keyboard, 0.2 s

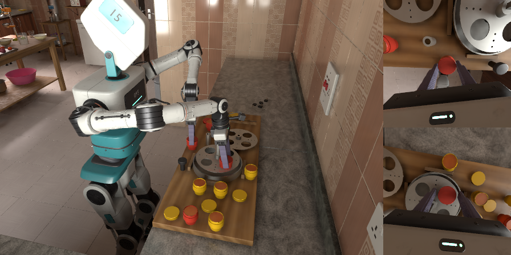R 141 723 938, 18 98 -4, -22 1 -98, 71. L -7 750 1142, 1 100 0, -5 0 -100, 57. Base. Camera 832, -1 51 86, 100 1 0

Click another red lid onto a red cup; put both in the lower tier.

L> r12 x10
